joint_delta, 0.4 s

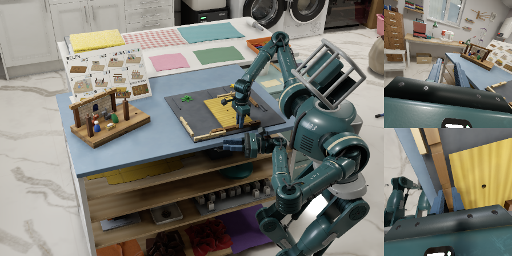R joints 5 125 -14 138 -70 60 28, 276 -346 31, -1 0 -100, 15 -99 0, 19. L joints 84 28 -90 137 -6 -94 -92, 455 13 187, 97 -26 0, -26 -97 -1, 30. Torso joints 314. Base. Camera 903 1400 1225, -18 -81 -55, -98 21 0

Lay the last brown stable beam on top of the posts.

R561516517476573562450481 B500500500
